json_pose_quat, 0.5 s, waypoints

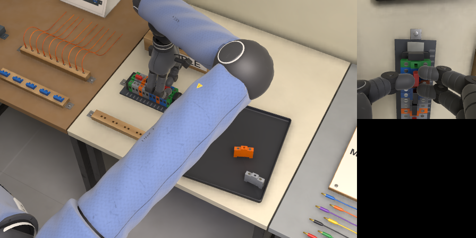R 730 119 882, -3 -3 -100, -97 -26 4, 3, tips 0 -14 158, 15 12 160, -15 11 159. Base. Camera 27 -706 2181, 40 44 -80, 72 -69 -2
{"arm": {"position": [0.730, 0.119, 0.882], "rotation": [0.024, 0.793, -0.609, -0.002], "gripper": 0.003, "thumb": [0.000, -0.014, 0.158], "index": [0.015, 0.012, 0.160], "middle": [-0.015, 0.011, 0.159]}, "base": [0.000, 0.000, 0.000]}

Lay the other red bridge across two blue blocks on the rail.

{"arm": {"position": [0.731, 0.120, 0.873], "gripper": 0.001, "thumb": [0.000, -0.010, 0.155], "index": [0.015, 0.008, 0.158], "middle": [-0.015, 0.008, 0.158]}, "base": [0.000, 0.000, -0.001]}
